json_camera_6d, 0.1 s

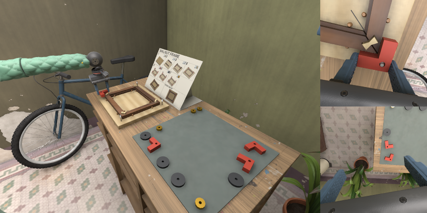R 319 -112 223, 3 84 54, -77 -33 55, 110. L -374 -100 1015, 3 84 55, -82 33 -46, 55. Base. Camera 519, -3 -84 -54
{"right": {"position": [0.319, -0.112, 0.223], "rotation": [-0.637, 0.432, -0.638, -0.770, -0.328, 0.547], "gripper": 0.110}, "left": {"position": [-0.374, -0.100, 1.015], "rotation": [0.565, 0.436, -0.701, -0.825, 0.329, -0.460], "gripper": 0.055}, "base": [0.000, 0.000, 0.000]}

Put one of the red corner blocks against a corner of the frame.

{"right": {"position": [0.319, -0.112, 0.223], "rotation": [-0.637, 0.432, -0.638, -0.770, -0.329, 0.547], "gripper": 0.110}, "left": {"position": [-0.374, -0.096, 1.018], "rotation": [0.564, 0.436, -0.701, -0.825, 0.329, -0.459], "gripper": 0.046}, "base": [0.000, 0.000, 0.000]}
